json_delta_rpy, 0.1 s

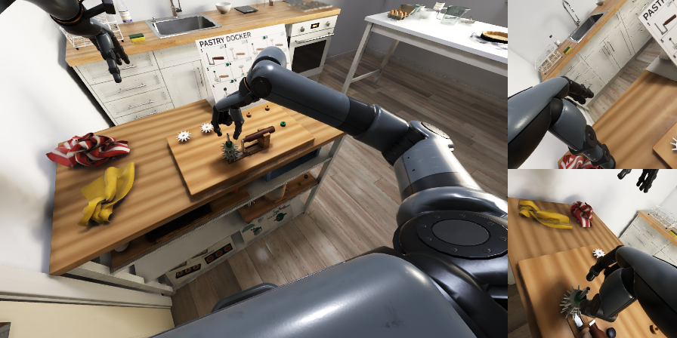R 561 -82 143, -14 12 -98, 68 73 -1, 20, tips 17 21 123, 26 72 125, 6 44 74, -13 40 66. L 770 173 280, 0 0 -100, -100 0 0, 96, tips 17 13 122, 29 -106 123, 6 -107 125, -18 -107 121. Camera 122 -23 522, 58 -19 -79, -31 -95 0

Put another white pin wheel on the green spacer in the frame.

{"right": {"position": {"x": 10.4, "y": 3.1, "z": 9.7}, "rotation": {"roll": 0.0, "pitch": 0.0, "yaw": -2.0}, "grip": 0.38}}
